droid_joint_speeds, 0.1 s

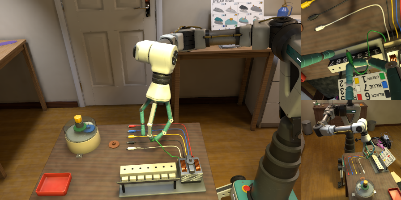R joints 86 18 -74 90 -101 83 115, 555 132 124, 15 30 -94, -71 69 11, 28, tips 0 -47 200, 8 7 197, -4 -2 194. Torso joints 288. Camera 506 773 719, 6 -83 -56, -100 -5 -4

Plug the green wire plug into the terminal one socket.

[-0.36, 0.17, 0.28, 0.04, 0.39, -0.24, 0.56, 0.93, 0.000, 0.000, 0.000, 0.000, 0.000, 0.000, 0.000, 0.000, 0.000, 0.000]
